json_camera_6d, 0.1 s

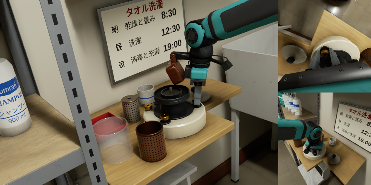R 196 21 981, 3 90 44, -25 43 -87, 31. Camera 518, -16 -90 -40
{"arm": {"position": [0.196, 0.021, 0.981], "rotation": [0.967, 0.086, -0.238, -0.252, 0.431, -0.867], "gripper": 0.031}}

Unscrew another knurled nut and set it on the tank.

{"arm": {"position": [0.195, 0.022, 0.979], "rotation": [0.782, 0.271, -0.562, -0.622, 0.405, -0.670], "gripper": 0.031}}
